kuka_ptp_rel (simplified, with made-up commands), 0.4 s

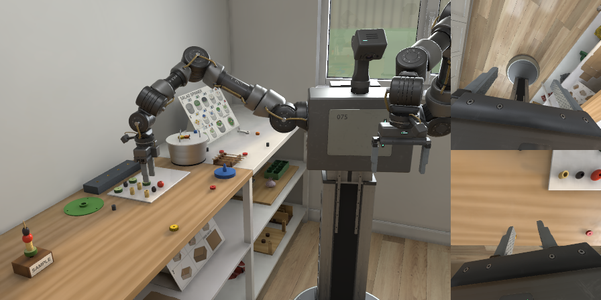R joints 7 124 -41 92 -57 33 -1, 254 -732 162, 0 0 -100, -100 3 0, 45. L joints 154 -1 -138 105 -26 52 -162, 453 55 300, 0 0 -100, 0 -100 0, 110. Torso joints 726. Base. Camera 1528 -206 743, -92 -18 -34, -17 98 -4

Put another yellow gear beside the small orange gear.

R: PTP_REL {A1 -1.45, A2 -5.25, A3 7.75, A4 6.03, A5 -3.18, A6 -7.74, A7 22.75}
L: PTP_REL {A1 0.04, A2 0.00, A3 0.04, A4 0.04, A5 0.00, A6 -0.01, A7 0.05}
